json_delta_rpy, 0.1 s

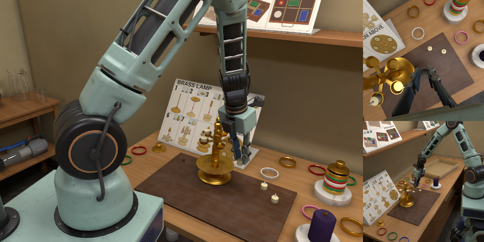R 501 -201 155, 25 -14 -96, -46 -89 1, 21. Base. Camera -314 -284 624, 86 31 -41, 35 -94 2

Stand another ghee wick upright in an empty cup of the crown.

{"arm": {"position": {"x": 2.6, "y": 9.5, "z": 18.1}, "rotation": {"roll": 0.1, "pitch": 0.1, "yaw": 2.3}, "grip": 0.08}}
